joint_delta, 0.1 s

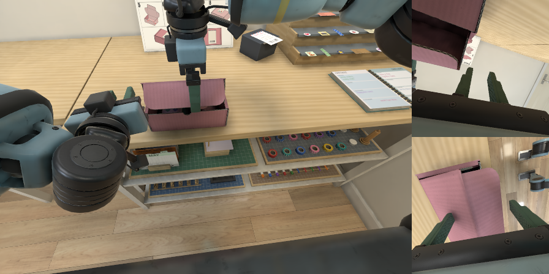R joints 145 11 -96 80 -71 92 -23, 545 -14 927, 1 0 -100, -100 -1 -1, 110. L joints 150 30 -120 141 -158 103 126, 526 143 939, 97 11 -20, -12 99 -8, 30. Torso joints 270. Base. Camera 228 -8 1162, 59 -7 -80, -11 -99 0

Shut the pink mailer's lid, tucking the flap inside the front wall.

R505505495514493488508491 L503501503501503500498500 T498 B500500500
